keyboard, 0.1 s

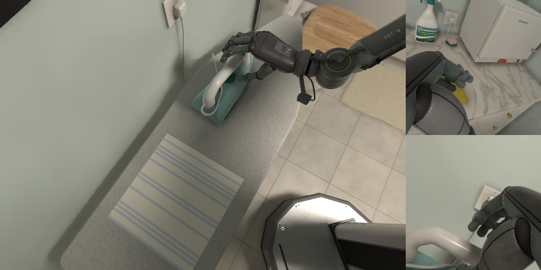R 62 549 394, -66 73 17, -61 -65 44, 54, tips 18 20 148, 25 91 149, 5 92 149, -15 92 145, -33 95 130. L -16 475 -658, -59 58 57, 65 -7 75, 114, tips 18 13 147, 25 -124 148, 5 -124 149, -15 -125 145, -33 -123 122. Camera 1577, -4 94 34, 100 4 0

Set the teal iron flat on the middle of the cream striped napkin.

R> a3 f5 w2 x8 index 0 -1 0 ring 0 -1 0 little 0 -1 0
